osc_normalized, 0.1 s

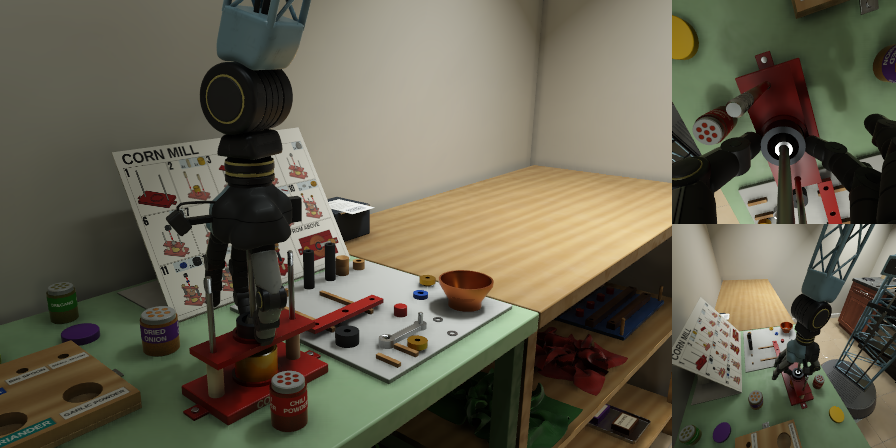R 694 -81 98, 1 1 -100, 75 -67 0, 44, tips 0 -36 175, 30 94 176, 0 32 178, -30 95 176. Camera 320 546 431, 37 -89 -28, -92 -38 -1

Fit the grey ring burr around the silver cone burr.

[0.000, 0.000, 0.000, 0.000, 0.000, 0.000, 0.39, 0.000, -0.010, 0.000, 0.000, 0.006, -0.003, 0.000, 0.012, 0.001, 0.000, 0.006, -0.003]
